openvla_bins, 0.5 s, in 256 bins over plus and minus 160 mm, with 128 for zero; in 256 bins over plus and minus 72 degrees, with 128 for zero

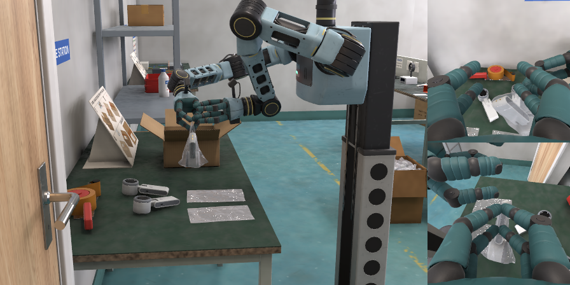R -70 -64 1629, 25 69 -69, -96 8 -27, 0, tips 19 -2 130, 19 10 131, -19 6 132, -19 -7 133. L -43 -91 1559, -98 15 -15, -18 -23 95, 49, tips 18 32 131, 19 -33 131, -19 -32 131, -19 32 131. Base. Camera 1328, -1 -97 -25

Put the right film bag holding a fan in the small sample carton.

128 128 127 128 128 128 0 128 128 128 128 128 128 128 128 128 128 128 128 111 125 92 128 128 128 111 128 128 128 128 128 128 128 128 128 128 129 128 128 128 128
